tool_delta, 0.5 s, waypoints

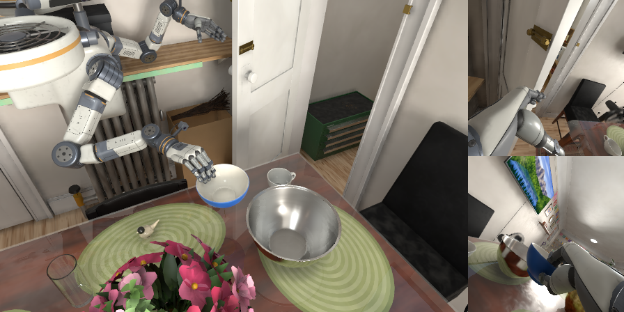R -72 637 656, 57 70 -43, 56 -71 -42, 0, tips 17 41 122, 21 56 125, 4 53 123, -13 55 121, -27 66 109. L -91 458 1296, 47 54 -70, -82 -4 -58, 96, tips 15 12 123, 21 -106 124, 4 -106 125, -13 -107 122, -28 -104 102. Camera 807, 0 65 76, 100 0 0

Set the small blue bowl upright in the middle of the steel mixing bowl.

R524585542499498501501t502530484i499481491m501495498r501497499l500499500 L500500500
